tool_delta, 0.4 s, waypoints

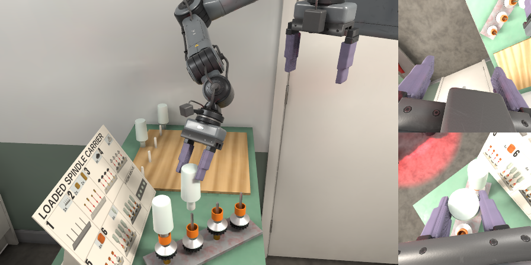R -27 464 661, -34 79 -51, -83 0 55, 45. L 221 200 618, 0 100 0, -73 0 69, 94. Base. Camera 738, -1 47 88, 100 1 0

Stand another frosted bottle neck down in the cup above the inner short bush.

R497498506500500500489 L500500500500500500500 B500500500
